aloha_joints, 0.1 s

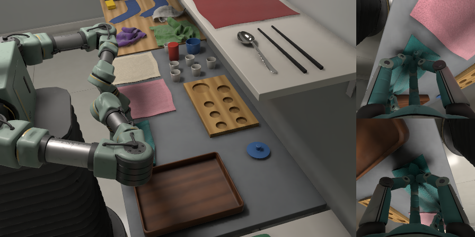R joints 81 27 -98 131 -154 110 131, 391 -84 38, 25 0 -97, -47 88 -12, 1, tips 0 -11 143, 10 3 142, -4 -1 141. L joints 79 28 -96 131 -156 112 129, 394 87 38, 25 1 -97, 45 88 12, 0, tips 0 4 144, 12 -7 143, 3 -5 138. Torso joints 329. Base. Camera 374 -932 899, 16 74 -65, 96 -26 -6
[1.377, 0.490, -1.673, 2.291, -2.716, 1.963, 2.258, 0.00, 0.000, 0.004, 0.144, 0.012, -0.007, 0.143, 0.003, -0.005, 0.138, 1.408, 0.478, -1.714, 2.295, -2.687, 1.917, 2.290, 0.01, 0.000, -0.011, 0.143, 0.010, 0.003, 0.142, -0.004, -0.001, 0.141, 0.329, 0.000, 0.000, 0.000]

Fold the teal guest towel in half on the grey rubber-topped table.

[1.347, 0.497, -1.632, 2.269, -2.695, 1.988, 2.329, 0.20, 0.000, -0.022, 0.124, -0.019, 0.010, 0.118, 0.019, 0.012, 0.119, 1.383, 0.483, -1.676, 2.266, -2.654, 1.935, 2.335, 0.18, 0.000, 0.012, 0.127, -0.020, -0.012, 0.116, 0.023, -0.013, 0.116, 0.329, 0.000, 0.000, 0.000]
